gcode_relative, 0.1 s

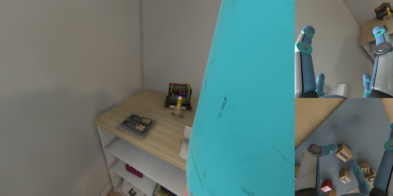R -102 -717 35, -1 1 -100, -18 98 1, 35, tips 0 -25 123, 96 0 108, 0 24 123, -95 0 110. L 409 290 410, 36 -93 -7, -92 -37 11, 126, tips 0 73 123, 73 0 123, 0 -73 123, -73 0 123. Base. Head -59 25. Camera 123 -79 375, 47 -78 -42, -86 -51 0

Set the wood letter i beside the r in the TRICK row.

T1 G91 G1 X0.3 Y-0.1 Z-1.3 A0.0 B0.0 C0.0 S35.0
